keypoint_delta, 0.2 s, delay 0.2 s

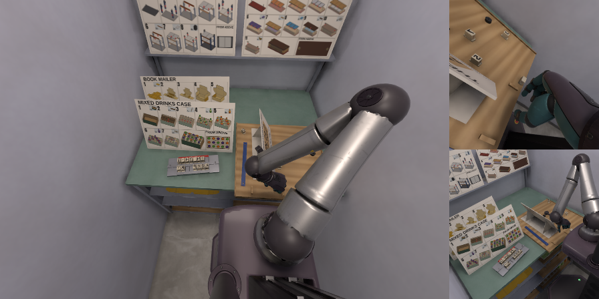R 222 728 268, 0 100 -1, 100 0 -4, 19, tips 15 23 124, 16 70 125, 6 43 74, -10 40 66, -21 39 59. Base. Head 3 57. Camera 842, 0 84 54, 100 0 0

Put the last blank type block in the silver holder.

R602532481505499502496499499t500501500i500500500m500500500r500500500l501500500 B500500500
